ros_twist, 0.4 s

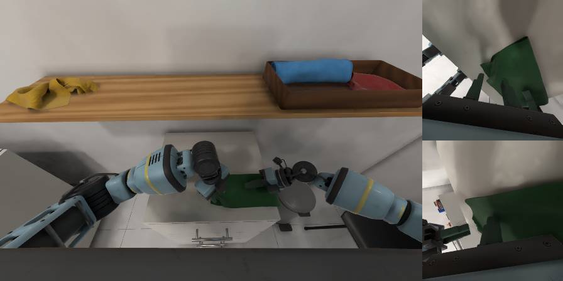R 429 -151 766, 4 80 -60, 0 -60 -80, 0. L 380 -25 803, -11 -20 -97, 73 -68 6, 38. Base. Head 0 49. Camera 185 0 1324, 66 0 -75, 0 -100 0

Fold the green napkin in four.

right_twist: {linear: {x: 0.000, y: -0.001, z: 0.000}, angular: {x: 0.00, y: 0.00, z: 0.00}}
right_gripper: {position: 0.000}
left_twist: {linear: {x: 0.005, y: -0.005, z: -0.020}, angular: {x: 0.02, y: 0.02, z: 0.00}}
left_gripper: {position: 0.038}
cmd_vel: {linear: {x: 0.000, y: 0.000}, angular: {z: 0.000}}
head: {pan: 0.00, tilt: 0.00}
